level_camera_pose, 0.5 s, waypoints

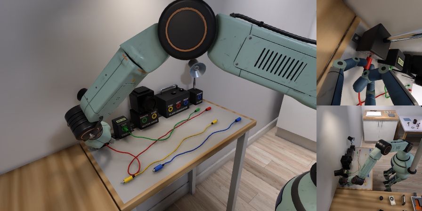R -239 443 599, -10 74 67, 78 -36 51, 15, tips 0 -14 139, -18 -11 95, -6 9 145. Base. Camera 494, -3 46 89, 100 6 0
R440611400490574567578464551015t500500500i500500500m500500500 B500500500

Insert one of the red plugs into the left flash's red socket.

R440611402490573567578464551000m507485493
